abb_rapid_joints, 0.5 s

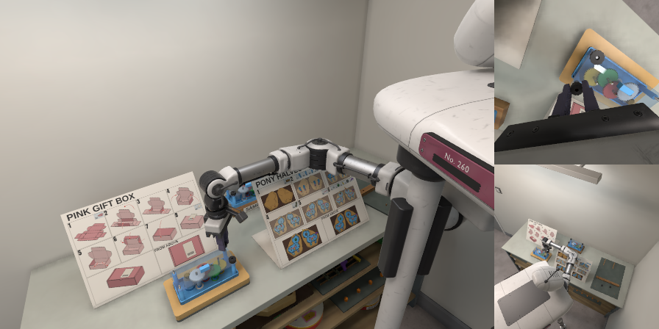R joints -31 91 -89 87 -89 91 -135, 393 550 106, 0 0 -100, -95 30 0, 21. Torso joints 657. Base. Camera -270 436 730, 89 2 -46, -3 -100 -9
MoveAbsJ [-31.0,91.1,-89.4,86.8,-88.8,90.7,-134.9], vmax, fine, tool0;
g_MoveTo 21.2;
Set_torso [656.8];
Set_base [0.0,0.0,0.0];

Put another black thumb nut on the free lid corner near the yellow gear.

MoveAbsJ [-31.1,90.4,-90.1,86.7,-89.5,89.9,-134.9], vmax, fine, tool0;
g_MoveTo 0.0;
